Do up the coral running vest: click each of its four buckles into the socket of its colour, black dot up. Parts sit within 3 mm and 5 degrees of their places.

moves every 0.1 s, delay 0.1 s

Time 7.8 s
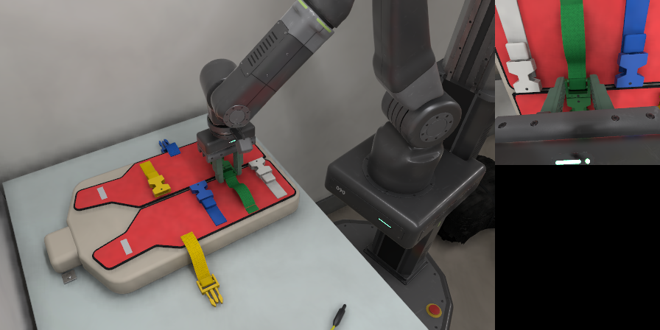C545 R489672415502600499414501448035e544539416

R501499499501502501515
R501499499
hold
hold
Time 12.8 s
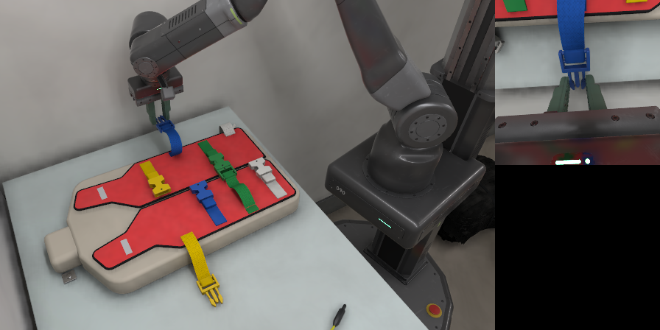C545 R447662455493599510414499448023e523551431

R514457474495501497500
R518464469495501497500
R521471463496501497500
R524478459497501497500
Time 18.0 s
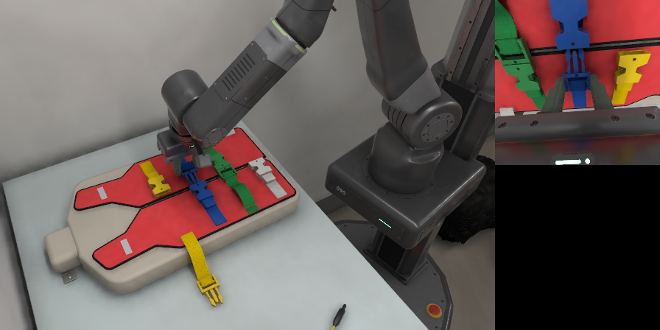C545 R466670419489598519413500450035e534545412

R501502501488500493500
R501502500489501493500
R503501496
R505499493498500499500
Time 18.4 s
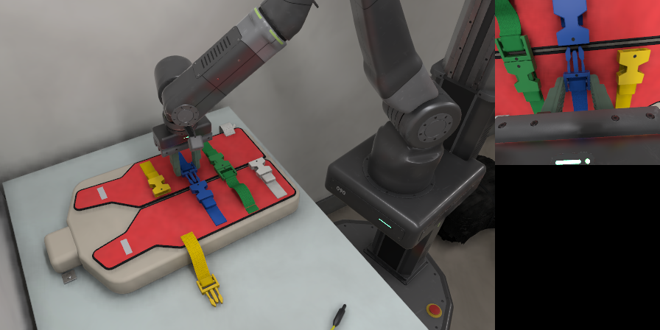C545 R466672420500600501413500451035e531546416

R505498495
hold
hold
hold
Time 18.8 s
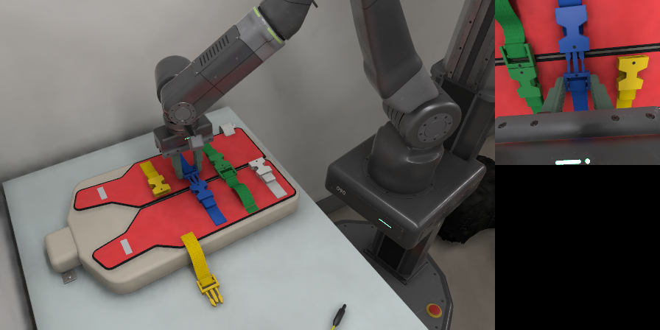C545 R467671418501600499413500451035e531546416

R504500494
R507500488500499500500
R508499485
R509500486
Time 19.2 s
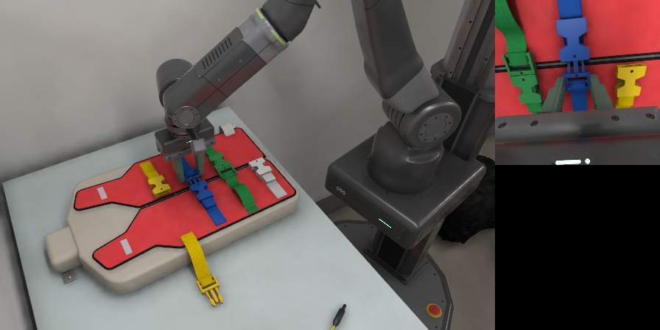C545 R469672415501600499413501450035e532546415

R508499488
R507499489
R508499488
R509500487
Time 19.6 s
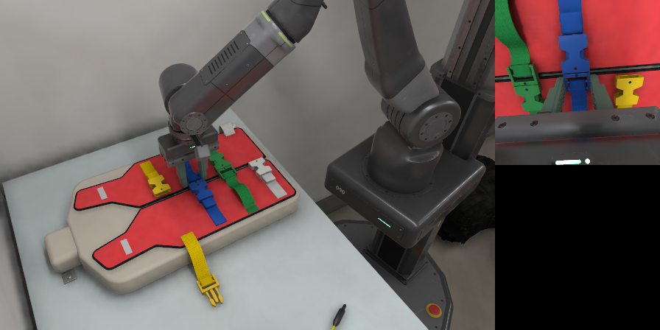C545 R470671412500600501413500450035e534545413

hold
R508500489
R504499496
R500499502
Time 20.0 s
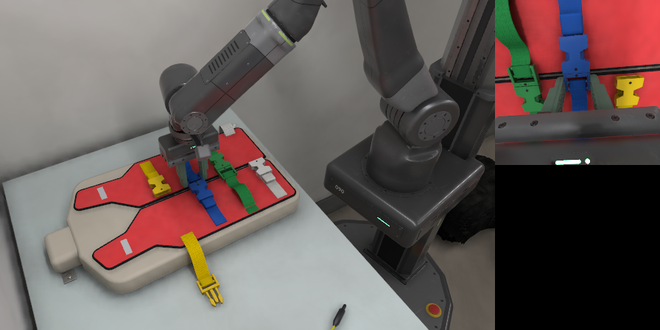C545 R471672412500600500413500450035e534545413

R499499502
hold
hold
R501499499500500500516
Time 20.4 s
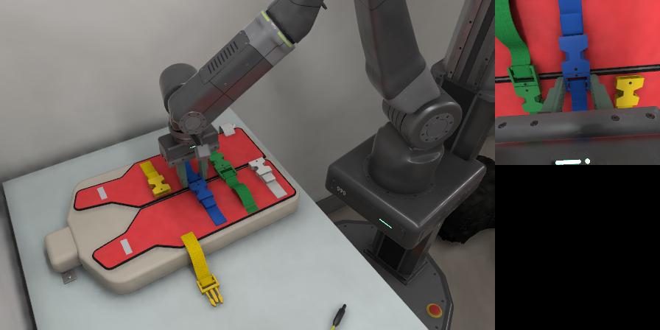C545 R471672412501600499413500450035e533545413

hold
R500499500
hold
hold
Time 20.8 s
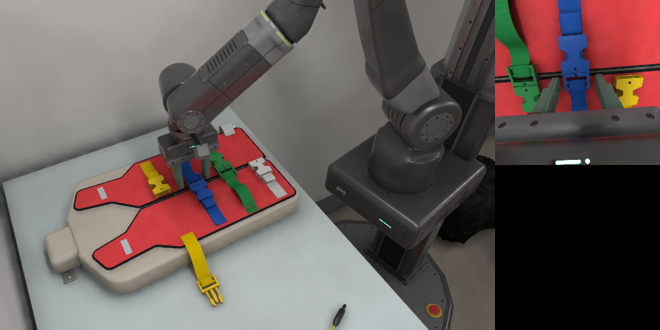C545 R470672412501600499413500450051e533545413

hold
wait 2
R502488499
R503478495
R506475480
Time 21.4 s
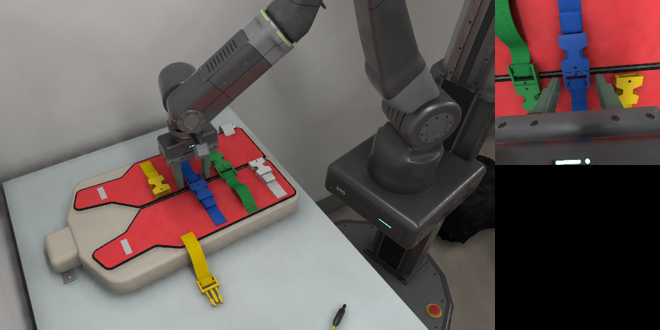C545 R470670412501600499413501450051e534544414

R510480464
R512488454
R513496450
R514499449500501500500
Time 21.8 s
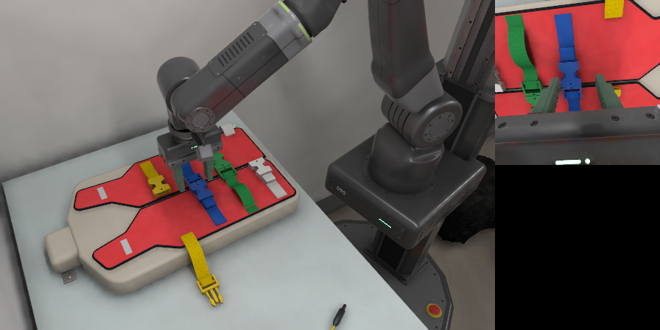C545 R474662398501600500413500450051e542541409

R514500450
R513500450
R513500450
R513502450
